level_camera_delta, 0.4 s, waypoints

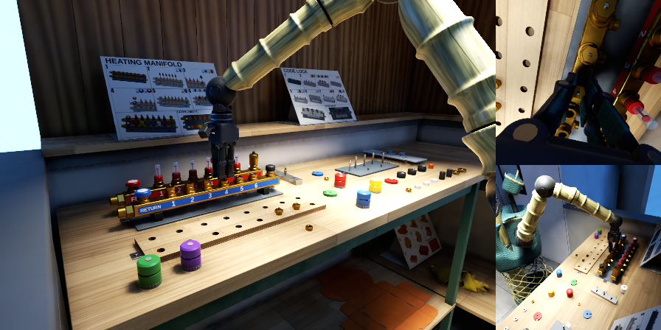R -74 232 839, 0 100 0, -57 0 82, 17. Base. Camera 1218, 0 25 97, 100 0 0

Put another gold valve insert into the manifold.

R500506500500500500483 B500500500
